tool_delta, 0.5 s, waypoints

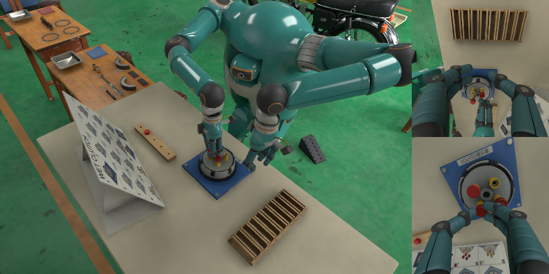R 26 738 645, 0 100 1, 42 1 -91, 10, tips 0 -15 145, 12 12 146, -12 13 146. L 160 643 511, 1 100 0, -76 1 -65, 27, tips 0 23 145, 12 -22 146, -12 -22 146. Base. Camera 848, 1 72 69, 100 -1 0

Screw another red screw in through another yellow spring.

R501501499499499636490t500520490i500485493m500486494 L500500500500500500501t500501500i500499500m500500500 B500500500
